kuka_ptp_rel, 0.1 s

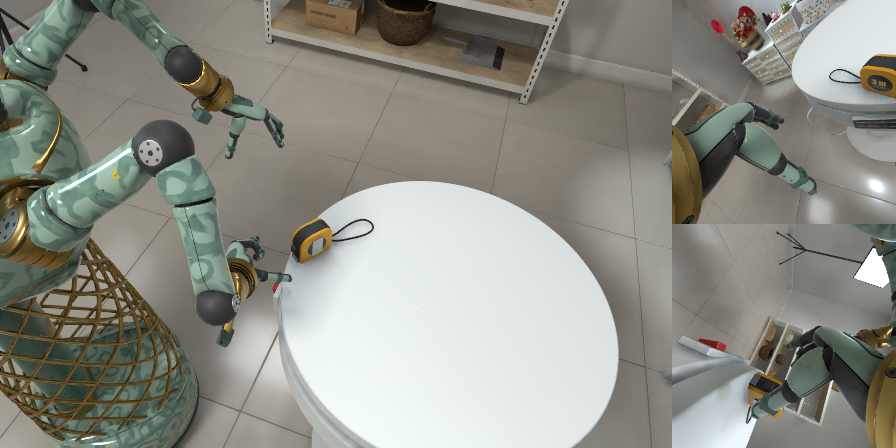R joints 129 7 -49 118 -90 96 -50, 382 -246 157, 81 16 -56, -19 98 1, 61, tips 13 -11 103, 13 89 104, 6 37 62. L joints 136 3 59 91 100 54 -93, 433 -42 224, -1 -12 -99, -100 1 1, 81, tips 13 10 103, 18 -89 104, 3 -89 105. Torso joints 542. Camera 219 -744 847, 33 57 -75, 90 -44 6

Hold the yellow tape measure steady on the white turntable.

R: PTP_REL {A1 0.05, A2 -0.03, A3 -0.02, A4 0.07, A5 -0.02, A6 0.01, A7 -0.02}
R: GRIP(60.5)
L: PTP_REL {A1 -4.74, A2 -0.38, A3 3.03, A4 -2.29, A5 -3.51, A6 -1.57, A7 4.04}
